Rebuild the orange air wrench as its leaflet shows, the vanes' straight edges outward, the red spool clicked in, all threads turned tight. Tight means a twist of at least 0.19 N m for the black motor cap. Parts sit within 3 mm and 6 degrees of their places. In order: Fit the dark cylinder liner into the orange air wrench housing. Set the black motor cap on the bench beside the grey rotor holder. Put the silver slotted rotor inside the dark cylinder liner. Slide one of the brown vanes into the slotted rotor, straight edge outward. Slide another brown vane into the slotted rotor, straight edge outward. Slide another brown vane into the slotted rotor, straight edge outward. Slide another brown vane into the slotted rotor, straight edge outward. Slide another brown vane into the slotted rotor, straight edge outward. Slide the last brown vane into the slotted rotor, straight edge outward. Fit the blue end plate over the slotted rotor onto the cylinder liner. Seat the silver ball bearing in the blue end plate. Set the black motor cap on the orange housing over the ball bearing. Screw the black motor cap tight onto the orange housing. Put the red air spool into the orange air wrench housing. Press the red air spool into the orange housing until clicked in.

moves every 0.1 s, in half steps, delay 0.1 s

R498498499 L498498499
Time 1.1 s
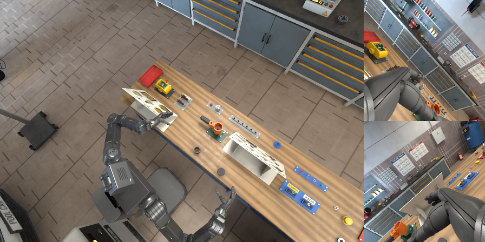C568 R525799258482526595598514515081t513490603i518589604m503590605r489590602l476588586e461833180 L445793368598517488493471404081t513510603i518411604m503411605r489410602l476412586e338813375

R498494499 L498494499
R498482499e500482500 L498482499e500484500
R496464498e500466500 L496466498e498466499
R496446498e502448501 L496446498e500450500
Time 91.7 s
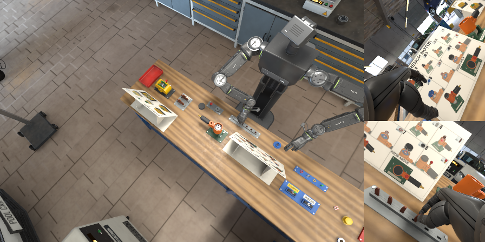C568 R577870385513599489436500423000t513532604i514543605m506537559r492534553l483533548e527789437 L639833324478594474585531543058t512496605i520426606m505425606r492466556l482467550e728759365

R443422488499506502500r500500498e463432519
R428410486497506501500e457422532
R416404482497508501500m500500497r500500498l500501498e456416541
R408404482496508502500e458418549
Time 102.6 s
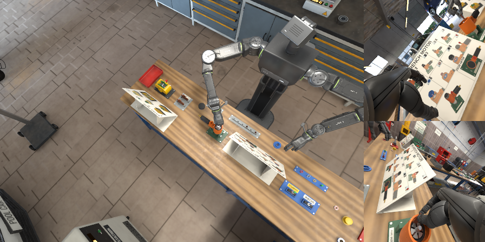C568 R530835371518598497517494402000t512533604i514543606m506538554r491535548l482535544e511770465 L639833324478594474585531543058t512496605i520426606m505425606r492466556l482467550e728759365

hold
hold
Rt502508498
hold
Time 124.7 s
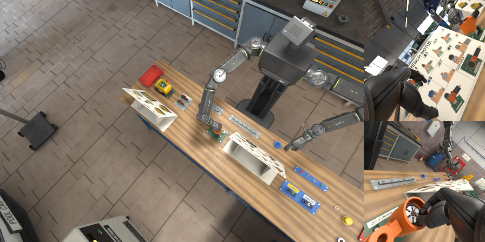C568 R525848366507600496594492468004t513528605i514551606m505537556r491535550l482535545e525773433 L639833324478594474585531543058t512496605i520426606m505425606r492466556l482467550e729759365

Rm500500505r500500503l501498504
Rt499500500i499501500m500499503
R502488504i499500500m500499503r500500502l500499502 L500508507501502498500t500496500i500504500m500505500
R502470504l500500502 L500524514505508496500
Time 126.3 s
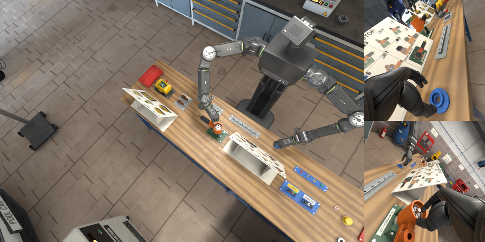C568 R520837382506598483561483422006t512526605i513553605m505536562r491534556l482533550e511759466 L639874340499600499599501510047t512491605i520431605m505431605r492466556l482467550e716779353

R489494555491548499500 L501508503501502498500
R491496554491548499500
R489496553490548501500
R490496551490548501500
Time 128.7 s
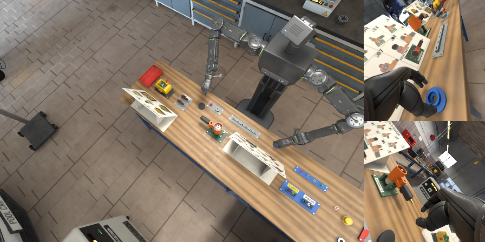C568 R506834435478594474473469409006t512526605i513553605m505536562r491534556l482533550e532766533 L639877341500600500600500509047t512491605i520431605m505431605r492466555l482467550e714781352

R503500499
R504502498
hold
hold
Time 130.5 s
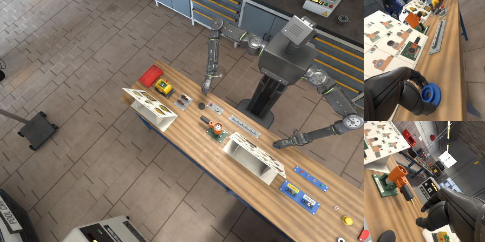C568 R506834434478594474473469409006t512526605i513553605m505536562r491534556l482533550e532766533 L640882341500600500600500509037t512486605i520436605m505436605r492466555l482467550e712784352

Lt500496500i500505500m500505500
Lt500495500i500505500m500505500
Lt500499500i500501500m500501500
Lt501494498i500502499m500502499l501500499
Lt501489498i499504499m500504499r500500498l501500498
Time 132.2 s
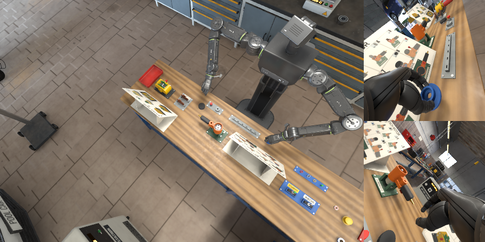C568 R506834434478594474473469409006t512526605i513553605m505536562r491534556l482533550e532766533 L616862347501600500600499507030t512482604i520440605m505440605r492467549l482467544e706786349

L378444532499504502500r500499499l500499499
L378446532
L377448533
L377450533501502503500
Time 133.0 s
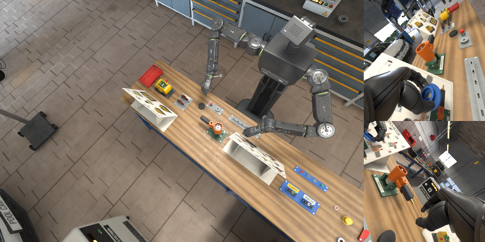C568 R506834434478594474473469409006t512526605i513553605m505536562r491534556l482533550e532767533 L574846357500600500600500504030t512482605i520440605m505440605r491465547l482465543e670796342

R502498501 L374458534e367496508
L374460534499502502500e369490516
L374464534
L373468536498504503500
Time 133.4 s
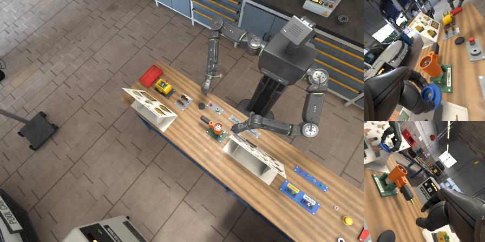C568 R506834434478594474473469409006t512526605i513553605m505536562r491534556l482533550e532766533 L553840363501600500600499503030t512482605i520440605m505440605r491465547l482465543e649795344

L374472534
L377482533
L387494528499502502500
L418514522
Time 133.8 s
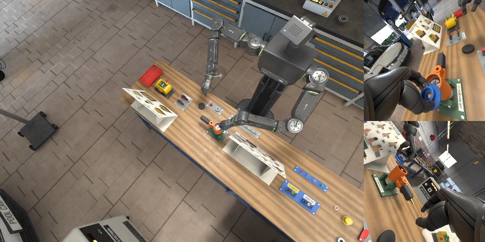C568 R506834434478594474473469409006t512526605i513553605m505536562r491534556l482533550e532766533 L534837367501600500600499501030t512482605i520440605m505440605r491465547l482465543e633793349

L451526513
L482524505
hold
L504506498
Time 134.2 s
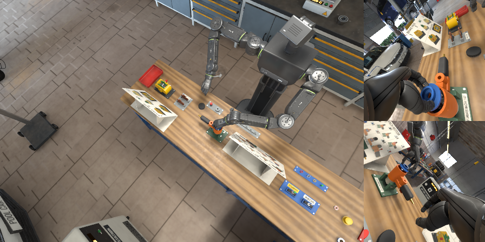C568 R506834435479594474473469409006t512526605i513553605m505536562r491534556l482533550e532766533 L525840370501600500600499501030t512482605i520440605m505440605r491465547l482465543e623793356

hold
L503500499
hold
hold
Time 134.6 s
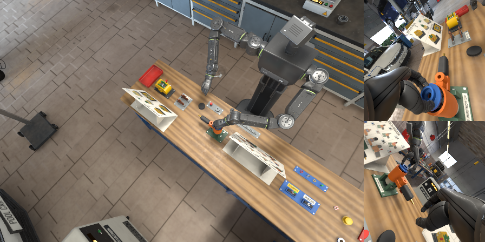C568 R506834434479594474473469409006t512526605i513553605m505536562r491534556l482533550e532766533 L525841370500600500600500501030t512482605i520440605m505440605r491465547l482465543e623794357

hold
L506498499t502488498r500499500
L506498499
hold
hold
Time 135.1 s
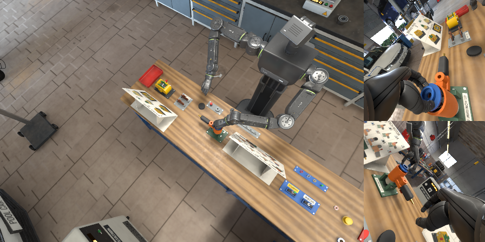C568 R506834434479594474473469409006t512526605i513553605m505536562r491534556l482533550e532766533 L526841369500600500600500501030t513482605i520440605m505440605r491464547l482465543e623794356

hold
L504502501504500501500
L504506501507500500500
L506512499507500500500
L504514498
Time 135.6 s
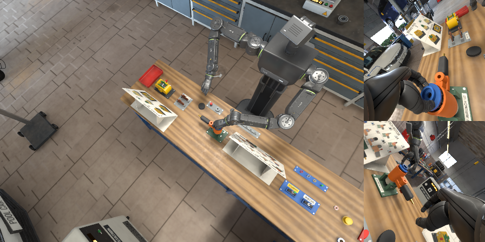C568 R506834435479594474473469409006t512526605i513553605m505536562r491534556l482533550e532766533 L526841370500600501600500501030t513482605i520440605m505440605r491464547l482465543e623794356

L503516499
L503514502
L504512501
hold
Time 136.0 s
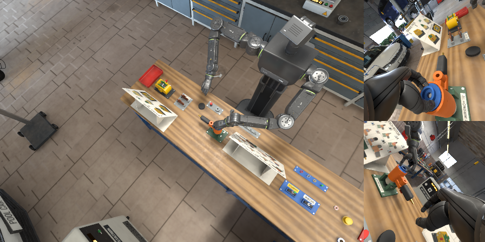C568 R506834435479594474473469409006t512526605i513553605m505536562r491534556l482533550e532766533 L526844369500600503600500501030t513483605i520440606m505440605r491464547l482465543e623795357

hold
hold
hold
L503496502t500494499i500503499m500503500
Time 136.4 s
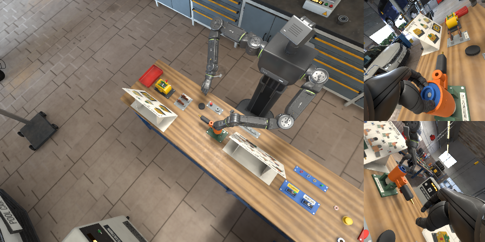C568 R506834434479594474473469409006t512526605i513553605m505536562r491534556l482533550e532766533 L526845369500600503600500501030t513483605i520440606m505440605r491464547l482465543e623796357

L503494502t500501500i500501500m500501500
Li500499500m500499500
L503492499t500501500i500498500m500498499
L503488499t500502500i500497500m500497500
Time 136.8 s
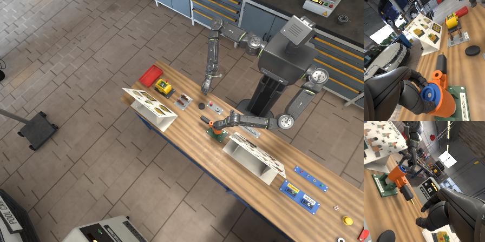C568 R506834434479594474473469409006t512526605i513553605m505536562r491534556l482533550e532766533 L526845369500600503600500501033t513484605i520439606m505439605r491464547l482465543e623796357

L503484499t500503500i500497500m500497500
L504486501t500506500i500493500m500494501r500500501l500500501
Lt500504500i500495500m500495500r500502505l501502504
Lr500501504l500501503
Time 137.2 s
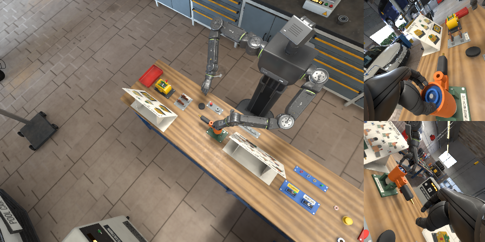C568 R506834435479594474473469409006t512526605i513553605m505536562r491534556l482533550e532766533 L526843369500600503600500501042t513488605i520434606m505434605r491464548l481465544e623795357

Ll501502503
Lr500500502l501501502
Ll501501502
L511490498500498500500r500500502
L522478493498496503500r500500502l500500501e519488479
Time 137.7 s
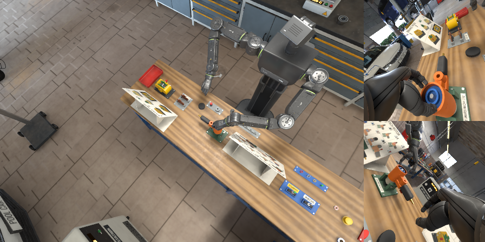C568 R506834434479594474473469409006t512526605i513553605m505536562r491534556l482533550e532766533 L526842369500600503600500501045t513490605i520432606m505432605r491466553l482468548e624795357

L548468482497490508500l500500501
L580468469495484511500r500500502l500500501
L611474459494480513500l500500501
L628482453491478513500
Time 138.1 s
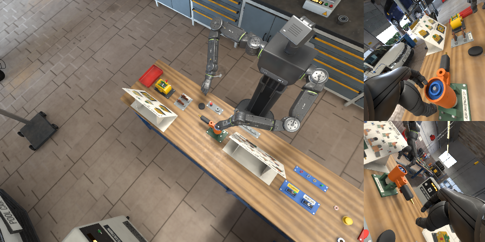C568 R506834434479594474473469409006t512526605i513553605m505536562r491534556l482533550e532766533 L536838365495600500600505508045t513490605i520432606m505432605r492466555l482468549e635795349

L634486450491476513500
L635490453491476513500
L635492453489474512500
L634494450488474514500
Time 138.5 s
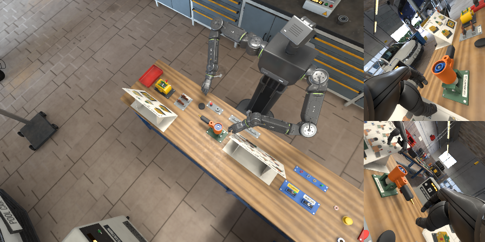C568 R506834434479594474473469409006t512526605i513553605m505536562r491534556l482533550e532766533 L557836357487599493597514521045t513490605i520432606m505432605r492466555l482468550e658797343

L634496450487474513500e642492496
L635496448487476513500
L636498451488476511500
L636498451488476511500
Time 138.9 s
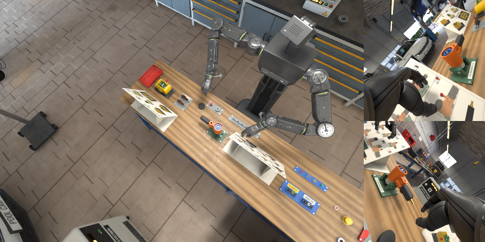C568 R506834434479594474473468409006t512526605i513553605m505536562r491534556l482533550e532766533 L578835348481597484591524533045t513490605i520432606m505432605r492466555l482468550e682796343

L634498450486476510500
L634498450487480508500
L633496449491484506500
L633496449
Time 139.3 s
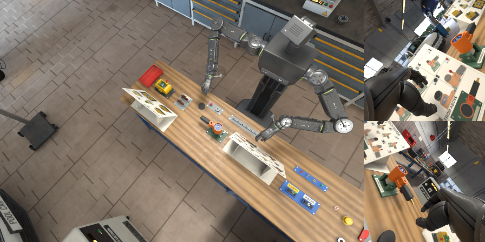C568 R506834434479594474473469409006t512526605i513553605m505536562r491534556l482533550e532766533 L597834341478594476586531541045t513490605i520432606m505432605r492466555l482468550e698791347

L633496449
L633496449
L630496449
L626494452
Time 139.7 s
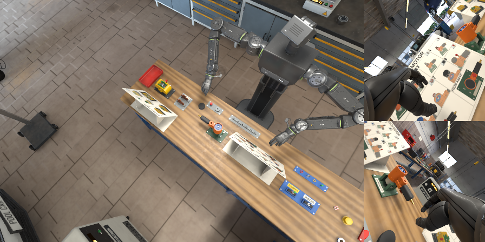C568 R506834434478594474473469409006t512526605i513553605m505536562r491534556l482533550e532766533 L621834331477594474584532543045t513490605i520432606m505432605r492466555l482468550e720771356

L611494459
L592494467
L562496479
L535498487
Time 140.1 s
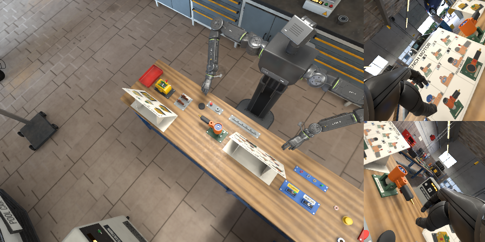C568 R506834434478594474473469409006t512526605i513553605m505536562r491534556l482533550e532766533 L636833325478594474584532543045t513490605i520432606m505432605r492466555l482468550e726760361

hold
hold
hold
hold
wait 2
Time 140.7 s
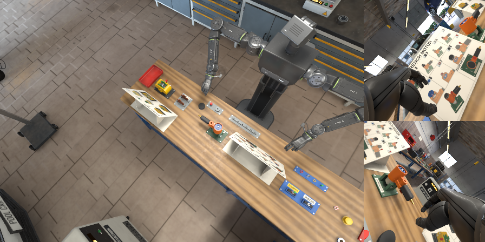C568 R506834434478594474473469409006t512526605i513553605m505536562r491534556l482533550e532766533 L639833324478594474584532543045t513490605i520432606m505432605r492466555l482468550e727757363

L498500503
hold
hold
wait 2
B500502500
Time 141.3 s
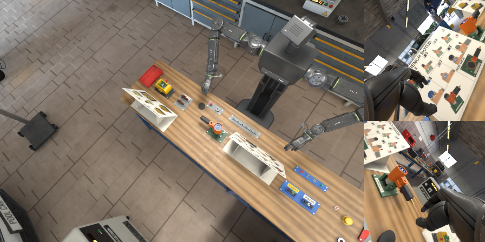C568 R506834434478594474473469409006t512526605i513553605m505536562r491534556l482533550e532766533 L638833324478594474584532543045t513490605i520432606m505432605r492466555l482468550e727757363

B500508500
B501517500
B501526500
L511502495500500500500 B501535500
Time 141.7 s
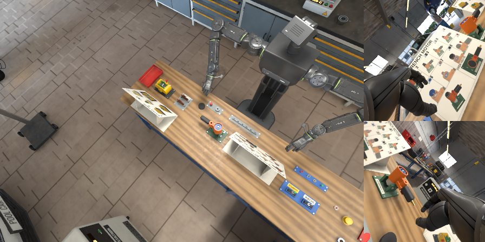C568 R510834431479594474473468409006t512526605i513553605m505536562r491534556l482533550e536766529 L642833321478594474584532543045t513490605i520432606m505432605r492466555l482468550e731757359

B501543500
B502551499
B502557499
L502500501 B502561500
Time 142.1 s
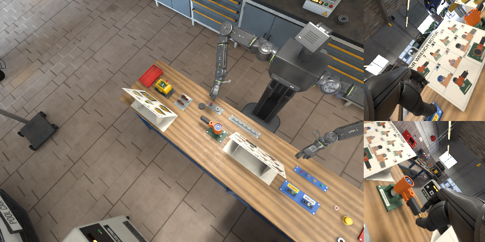C568 R525834417478594474473468409006t512526605i513553605m505536562r491534556l482533550e552766516 L658833307478594474585531543045t513490605i520432606m505432605r492466555l482468550e746757345

B502565500
B502568500
B502569499
B503569499
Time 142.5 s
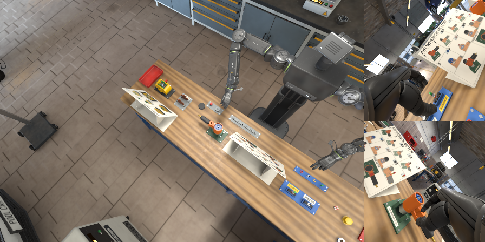C568 R546834399478594474473469409006t512526605i513553605m505536562r491534556l482533550e572766498 L678833288478594474585531543045t513490605i520432606m505432605r492466555l482468550e767757327

B503567499
B502565500
B502560500
B502555500
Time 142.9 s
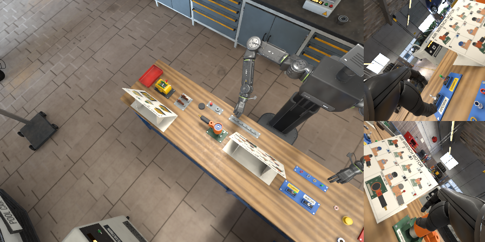C568 R566834381478594474473469409006t512526605i513553605m505536562r491534556l482533550e592766480 L698833270478594474585531543045t513490605i520432606m505432605r492466555l482468550e787757309

B502549500
B501542500
B501534500
B501525500
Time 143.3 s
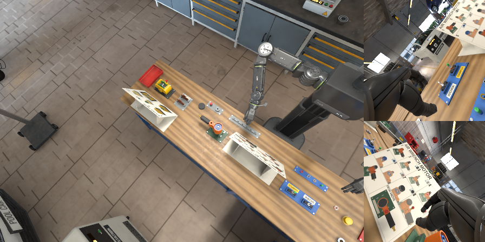C568 R580834369478594474473469409006t512526605i513553605m505536562r491534556l482533550e606766468 L712833258478594474585532543045t513490605i520432606m505432605r492466555l482468550e800757297

B500516500
B500507500
hold
hold
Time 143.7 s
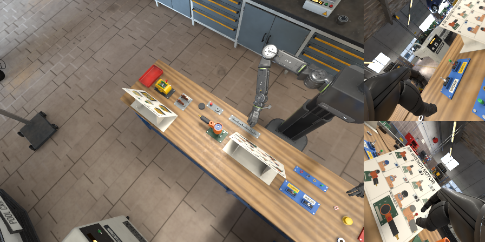C568 R582834366478594474473469409006t512526605i513553605m505536562r491534556l482533550e609766465 L714833256478594474585532543045t513490605i520432606m505432605r492466555l482468550e803757294

hold
hold
hold
L505518489504504498500t499497500i500503500m500503500
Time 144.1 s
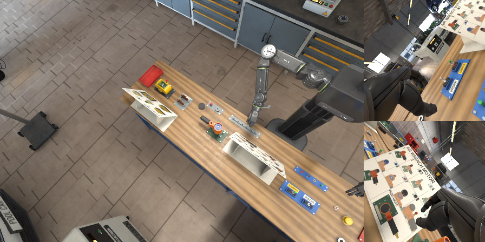C568 R582834367478594474473469409006t512526605i513553605m505536562r491534556l482533550e609766465 L714833256478594474585531543045t513490605i520432606m505432605r492466555l482468550e803757294

L504534479506510494500i500502500m500501500
L503542473507512493500t500492499i499504500m500503500r500500498l500499499
L502540472506512494500t500499500i500501500m500501500r500501500l500499500
L503536473506510494500t500495499i500504499m500503499
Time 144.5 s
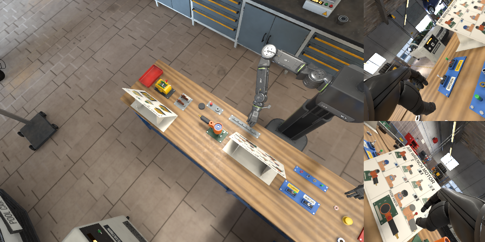C568 R582834367478594474473469409006t512526605i513553605m505536562r491534556l482533550e609766465 L714839252480596479588527539037t513484604i520436606m505435605r492466554l482467549e801761292

L504536476506510494500t500502500i500500499m500501500
L505534477504508493500i500499500
L504534476504508493500l501501500
L504536472504508493500t500501500
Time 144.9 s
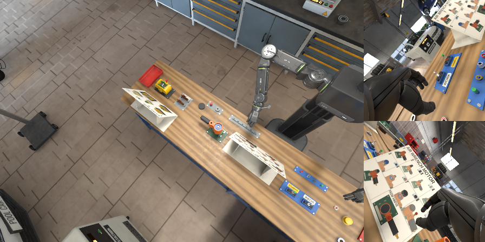C568 R582834367478594474473469409006t512526605i513553605m505536562r491534556l482533550e609766465 L715844249482597482590523536037t513485604i520436605m505436605r492467555l482467550e799764290

L504540469507512493500e491562499
L503544466507514493500e488570499
L504546469507514493500e488576504
L505552463507516493500e477584502
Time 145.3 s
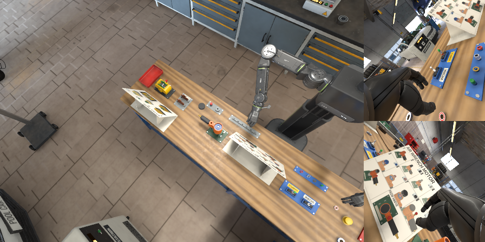C568 R582834367478594474473469409006t512526605i513553605m505536562r491534556l482533550e609766465 L715852243486598488594517530038t513486604i520435605m505436605r492467555l482468550e797776289

L507572449509520487500e456606497
L506592440511526483500
L503606437513528480500
L501602448512526482500
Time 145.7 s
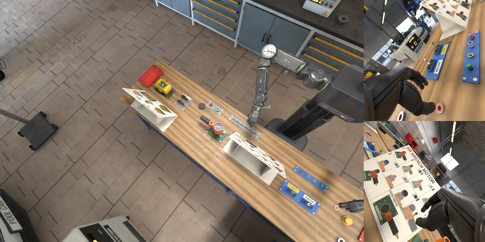C568 R582834367478594474473469409006t512526605i513553605m505536562r491534556l482533550e609766465 L717864235491599494597510521038t513486604i520435605m505436605r492467555l482468550e792789289

L499586466508520484500
L499562483505514489500
L501534496500508493500
hold
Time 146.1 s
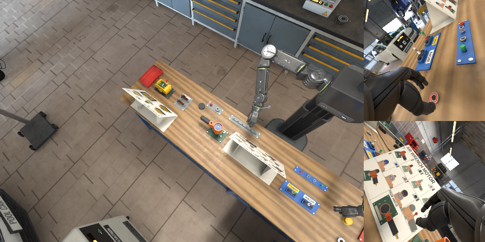C568 R582834366478594474473469409006t512526605i513553605m505536562r491534556l482533550e609766465 L716878229499600501600501509038t513486604i520435605m505436605r492467555l482468550e775804286

hold
hold
L503500499
hold
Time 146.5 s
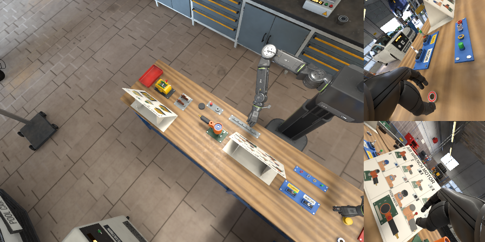C568 R582834367478594474473469409006t512526605i513553605m505536562r491534556l482533550e609766465 L717879229500600500600500509038t513486604i520435605m505436605r492467555l482468550e775805286

hold
L502508501
L502520501
L502530501
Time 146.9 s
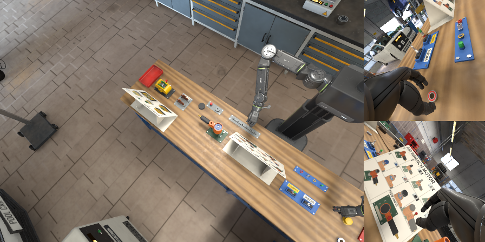C568 R582834367478594474473469409006t512526605i513553605m505536562r491534556l482533550e609766465 L717880229500600500600500509038t513486604i520435605m505436605r492467555l482468550e774805286

L500532500
L502524501
hold
hold
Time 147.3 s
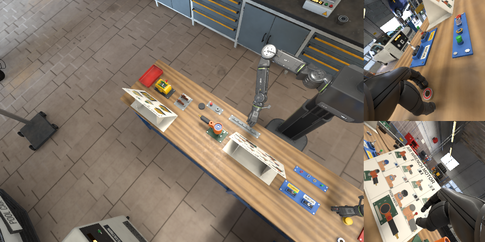C568 R582834367478594474473469409006t512526605i513553605m505536562r491534556l482533550e609766465 L717884229500600500600500509038t513486604i520435605m505436605r492467555l482468550e771808287

hold
L502502501
Li500501500
Lt500496500i500504500m500504500
Lt500495500i500505500
Lm500505500
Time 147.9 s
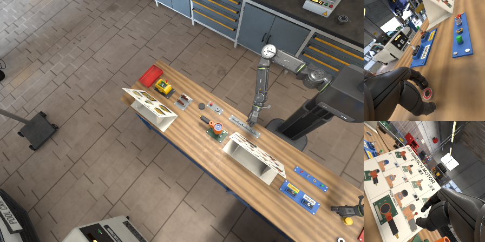C568 R582834367478594474473469409006t512526605i513553605m505536562r491534556l482533550e609766465 L717884229500600500600500509036t513485604i520436605m505437605r492467555l482468550e771808287

Lt500496500i500505500m500505500
Lt500496500i500505500
Lt500495500i500505500m500504500
Lt500495500i500506500m500505500
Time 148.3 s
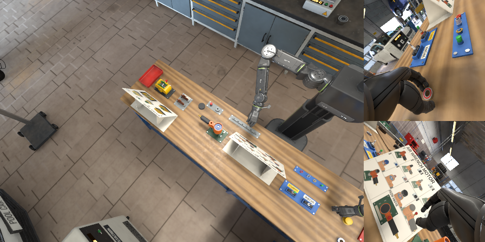C568 R582834367478594474473469409006t512526605i513553605m505536562r491534556l482533550e609766465 L717884229500600500600500509028t513482605i520440606m505443605r492467555l482468550e771808287

Lt500495500i500506500
Lt500494500i500506500m500505500
Lt500499500i500507500m500499500
Lt500497499i500504499m500501499
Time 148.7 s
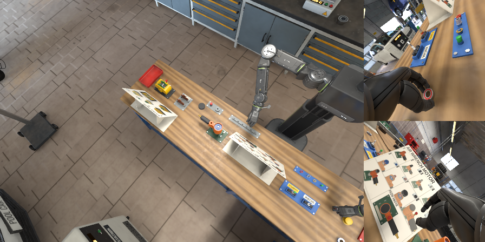C568 R582834367478594474473469409006t512526605i513553605m505536562r491534556l482533550e609766465 L717884229500600500600500509021t513480605i520446606m505447606r492467555l482468550e771808287

Lt500492498i499504498m500503498
Lt501487497i499505498m500505498r500499498l500499498
Lt502485496i498507498m500506498r500500497l500500498
L502500501
